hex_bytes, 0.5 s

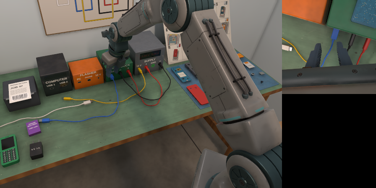R -92 628 803, -19 97 18, 71 1 70, 32. Base. Camera 718, 4 68 73, 100 -5 0

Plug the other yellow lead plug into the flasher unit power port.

8F840589F9478783C7B5C800800800
